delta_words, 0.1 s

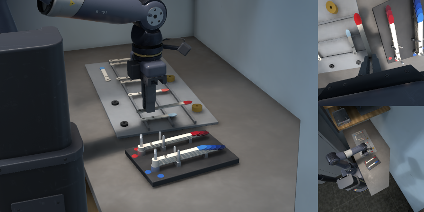R -30 536 1120, 0 100 0, 38 0 -93, 11. Base. Camera 1402, 0 43 90, 100 1 0

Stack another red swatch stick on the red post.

R right 3 up 9 near 48 ccw 2 close 11 B500500500
